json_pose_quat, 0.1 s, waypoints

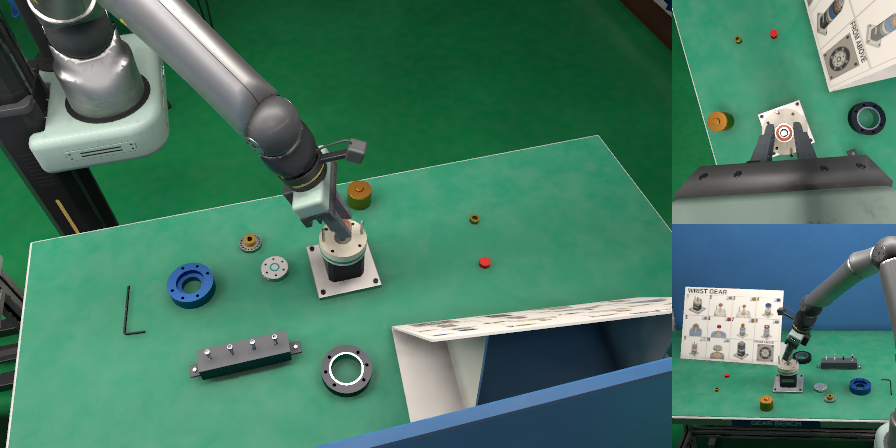R 414 -438 132, 40 -10 -91, -25 -97 0, 26. Camera 291 -962 827, 13 60 -79, 97 -23 -2
{"arm": {"position": [0.414, -0.438, 0.132], "rotation": [0.027, 0.970, -0.124, 0.209], "gripper": 0.026}}

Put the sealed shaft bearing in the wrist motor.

{"arm": {"position": [0.415, -0.439, 0.129], "rotation": [0.029, 0.969, -0.132, 0.209], "gripper": 0.000}}
